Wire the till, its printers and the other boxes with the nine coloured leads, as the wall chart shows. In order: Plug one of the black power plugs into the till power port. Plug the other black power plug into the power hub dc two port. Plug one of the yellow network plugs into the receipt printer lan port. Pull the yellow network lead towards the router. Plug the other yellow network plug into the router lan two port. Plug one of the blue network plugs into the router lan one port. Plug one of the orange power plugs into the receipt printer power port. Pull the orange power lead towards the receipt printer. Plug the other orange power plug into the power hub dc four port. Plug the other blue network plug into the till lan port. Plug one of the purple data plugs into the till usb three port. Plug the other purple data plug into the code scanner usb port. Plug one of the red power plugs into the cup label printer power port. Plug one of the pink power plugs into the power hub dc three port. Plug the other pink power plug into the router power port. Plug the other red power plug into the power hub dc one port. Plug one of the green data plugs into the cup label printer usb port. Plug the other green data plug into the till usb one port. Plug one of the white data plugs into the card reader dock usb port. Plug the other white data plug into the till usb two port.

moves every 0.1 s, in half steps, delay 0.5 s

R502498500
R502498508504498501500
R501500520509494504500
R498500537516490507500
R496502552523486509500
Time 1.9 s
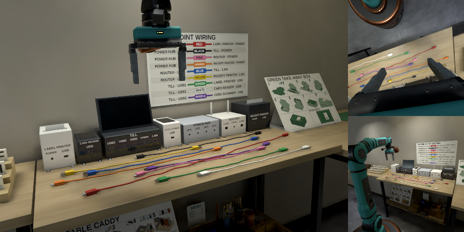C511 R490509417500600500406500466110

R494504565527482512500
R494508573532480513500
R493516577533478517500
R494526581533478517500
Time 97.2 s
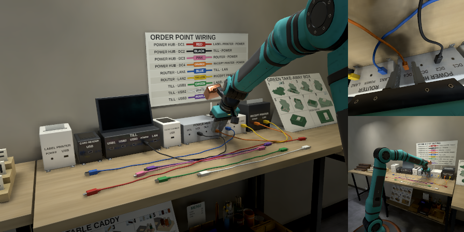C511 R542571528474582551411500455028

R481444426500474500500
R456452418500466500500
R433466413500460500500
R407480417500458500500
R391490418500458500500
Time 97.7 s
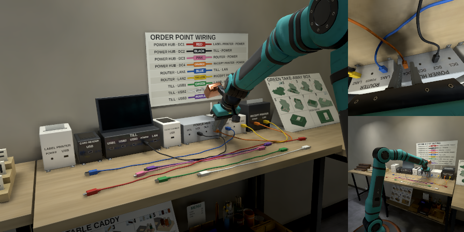C511 R542568526473582551412500453020

R383496420498458500500
R379498421498458500500
R380498423499458502500
R378498424500458502500
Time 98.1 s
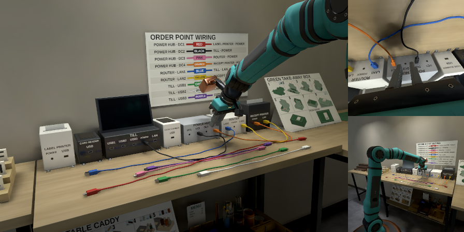C511 R536561514465582545421500438020

R377498422500458502500
R377498422500458500500
R379498421498458500500
R379500421498458500500
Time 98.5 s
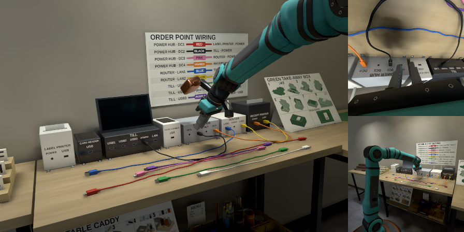C511 R518561501456582536437500422020

R379500421499458502500
R379500421499458502500
R379498421499458502500
R380498423500458500500
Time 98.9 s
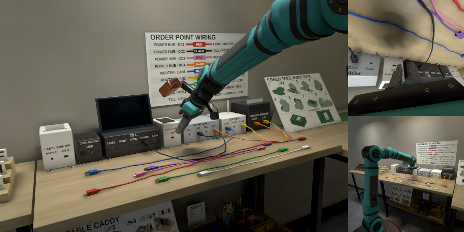C511 R499561489449582525456501410020

R380498423500458500500
R380498423500458500500
R379500421499458502500
R379498421499458502500
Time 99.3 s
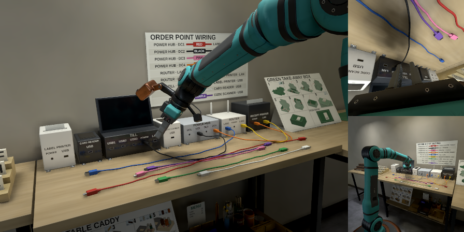C511 R480561477444582513478500403020

R382502425499458502500
R387506428498458500500
R401516437498460500500
R418526445498462500500
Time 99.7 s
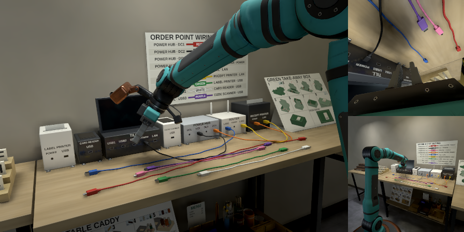C511 R461561465443582500500501400020

R442526460499470502500
R463522474500478502500
R482512486
R492504492500494500500
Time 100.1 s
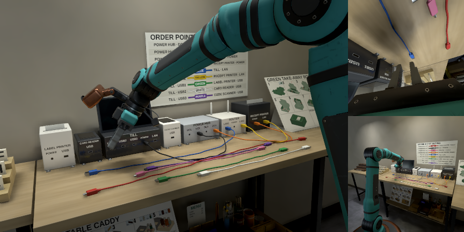C511 R443562453445582487523500403020

hold
R500498498
hold
hold
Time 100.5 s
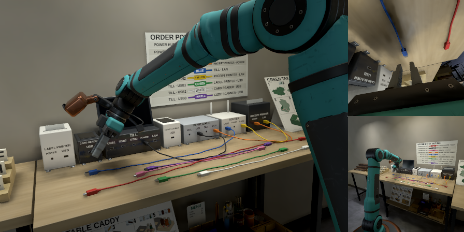C511 R433566447447582478538500408020

hold
hold
R504496501
hold
hold
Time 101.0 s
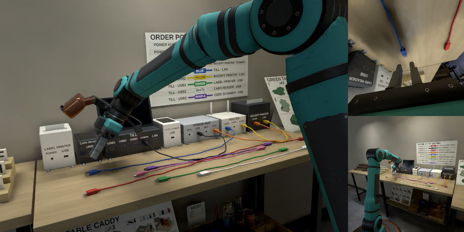C511 R432567446448582477540500408020

R504496499
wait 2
R501512498
R500528498500498500500
R499544496
R497552497
R499548496
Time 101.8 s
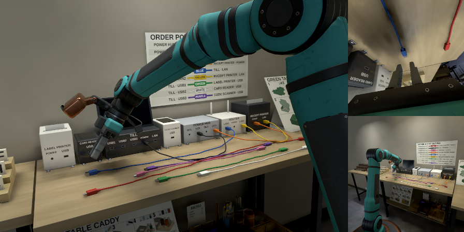C511 R433566446448582477540500408020

R501540498
R502530500
R502520500
R502512500
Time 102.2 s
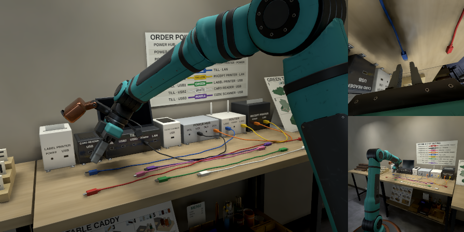C511 R432571446448582477541500409020

hold
hold
R502498500500498502479
hold
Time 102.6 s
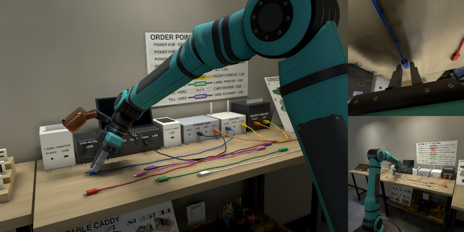C511 R432578446448582477541500409020

hold
R501496498500500500500
hold
hold
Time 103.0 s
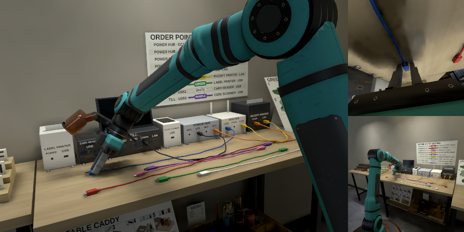C511 R432579446448582477541500409020

hold
R507480503500504500500
R512462506500510500500
R524440513500520500500
R533426519500528500500
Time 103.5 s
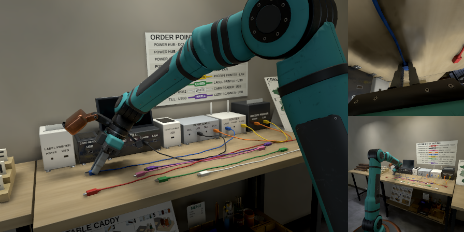C511 R432579446448582476541500409013

R545428527500538500500
R552438531502544501500
R559456536502548501500
R564472539502548501500
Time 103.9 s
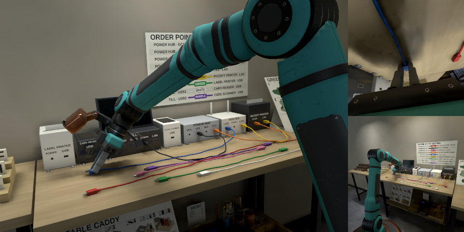C511 R433577446447582477540500408013

R567484542500548500500
R570492543500548500500
R569494542500548500500
R569494542502548500500
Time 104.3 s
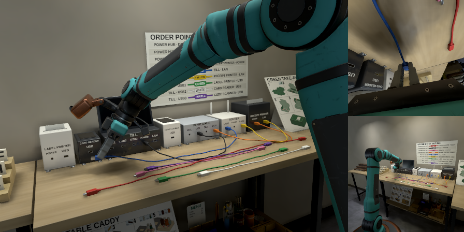C511 R438567450444582486523499403013

R569494542502550500500
R569494542502550500500
R569494542502550500500
R571494543502548500500
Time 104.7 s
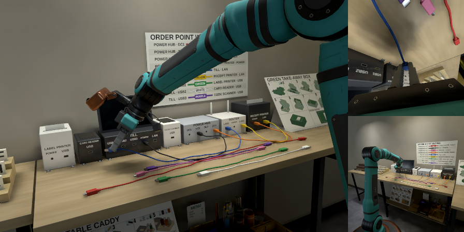C511 R448564457442582501497499400013

R571494541500548500500
R569496542500548500500
R569494542500548500500
R569496542501548498500
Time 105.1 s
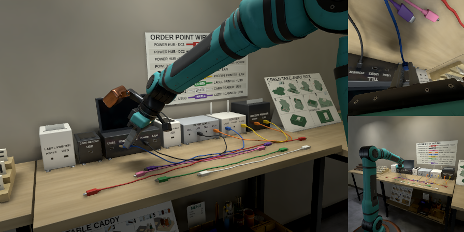C511 R458564463445582517470499405013

R563500543501550498500
R555510545501550498500
R542524550502548500500
R531536552500546500500
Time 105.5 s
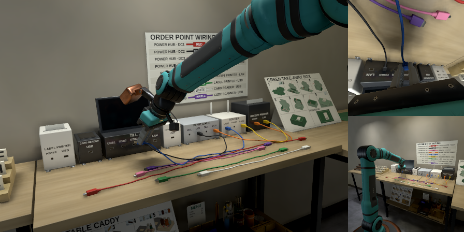C511 R469563470451582530446499416013

R516538554500538500500
R507534548500530500500
R498520537502518500500
R498510525502510500500
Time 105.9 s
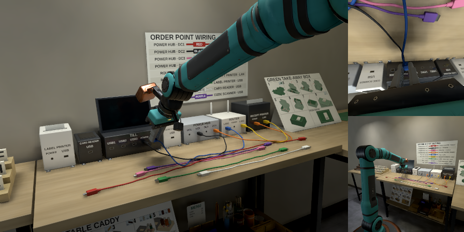C511 R479563477461582542426500433013

hold
R499500504
hold
hold
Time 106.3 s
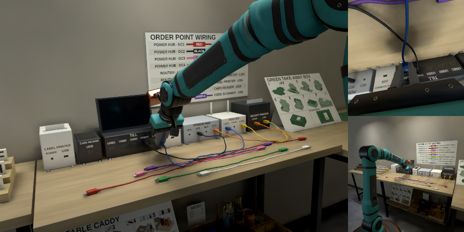C511 R483569486472582550413499451013

hold
hold
R500496508
R496496519
